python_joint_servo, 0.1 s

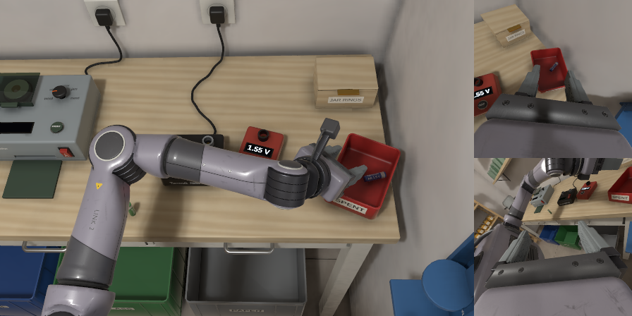R joints 58 34 -20 128 -76 74 24, 329 -57 286, 6 95 -31, 88 -20 -43, 94. L joints 102 40 -90 103 -126 72 68, 594 175 184, 79 -2 -62, -2 -100 1, 50. Torso joints 350. Camera 173 -31 956, 32 40 -86, 73 -69 -5
right.servo_j([1.015, 0.592, -0.348, 2.230, -1.334, 1.284, 0.418])
right.gripper.move(0.094)
left.servo_j([1.783, 0.698, -1.568, 1.797, -2.198, 1.256, 1.192])
left.gripper.move(0.050)
torso.move(0.350)

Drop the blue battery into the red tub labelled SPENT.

finish()
